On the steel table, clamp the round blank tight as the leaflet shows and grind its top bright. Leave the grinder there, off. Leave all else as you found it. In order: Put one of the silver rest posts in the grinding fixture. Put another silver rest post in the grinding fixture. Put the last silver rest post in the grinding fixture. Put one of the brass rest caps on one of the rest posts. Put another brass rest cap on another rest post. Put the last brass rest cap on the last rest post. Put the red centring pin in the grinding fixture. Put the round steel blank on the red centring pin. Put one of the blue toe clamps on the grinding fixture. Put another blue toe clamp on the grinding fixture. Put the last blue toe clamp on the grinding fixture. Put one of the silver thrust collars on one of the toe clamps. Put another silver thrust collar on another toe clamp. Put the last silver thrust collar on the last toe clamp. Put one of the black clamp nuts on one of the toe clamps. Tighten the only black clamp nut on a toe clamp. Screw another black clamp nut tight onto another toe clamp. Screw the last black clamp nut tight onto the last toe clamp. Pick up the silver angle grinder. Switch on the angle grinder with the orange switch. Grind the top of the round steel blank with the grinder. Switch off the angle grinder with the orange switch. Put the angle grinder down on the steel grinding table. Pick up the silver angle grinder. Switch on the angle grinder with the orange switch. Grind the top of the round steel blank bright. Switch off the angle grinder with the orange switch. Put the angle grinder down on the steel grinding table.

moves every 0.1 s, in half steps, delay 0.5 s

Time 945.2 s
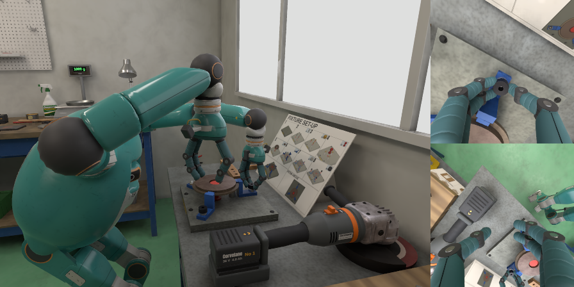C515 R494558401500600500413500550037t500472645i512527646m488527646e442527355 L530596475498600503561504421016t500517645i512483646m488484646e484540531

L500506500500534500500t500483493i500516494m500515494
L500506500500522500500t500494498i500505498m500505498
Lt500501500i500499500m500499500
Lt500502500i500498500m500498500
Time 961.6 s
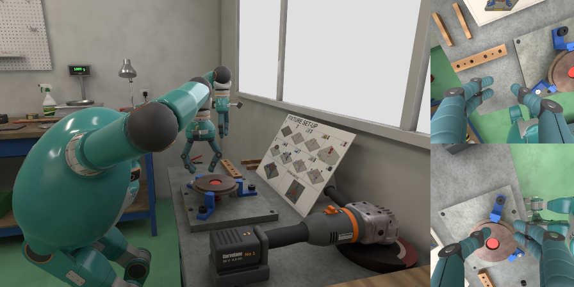C515 R486571450501600499400501500037t500472645i512527646m488527646e469524375 L503561529501600500487500401029t500523645i512477647m488478646e467523587

R481534620501462501500e528516622 L452508598501488501500e405510548
R481534620500462500500 L459512588500490500500
R481534620501464499500 L463514577500490500500
R481534620501464499500 L470512559501492501500
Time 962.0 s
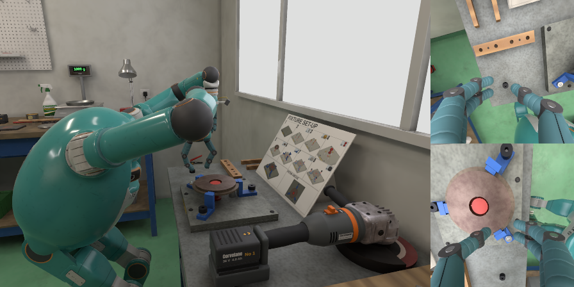C515 R481579477500600499404500472037t500472645i512527646m488527646e485525400 L491561553501600499496499400029t500523645i512477647m488478646e449525607

R481532617501464499500 L481508541501496501500
R484530609501466499500 L492506521
R486528599501470499500 L498502507
R486526590500472500500
